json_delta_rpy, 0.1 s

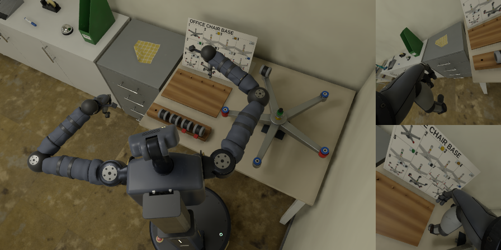R 635 -238 985, -19 11 -98, 80 -56 -22, 62, tips 15 8 124, 23 85 126, 7 85 126, -10 40 66, -22 39 60. L 461 309 992, 0 0 -100, -100 4 0, 28, tips 16 -17 107, 16 -77 107, 6 -43 74, -10 -40 66, -21 -39 60. Base. Camera -367 -190 2300, 47 7 -88, -5 -99 -11

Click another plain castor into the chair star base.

{"right": {"position": {"x": -7.9, "y": 25.2, "z": -5.2}, "rotation": {"roll": 0.3, "pitch": -0.2, "yaw": 0.3}}}
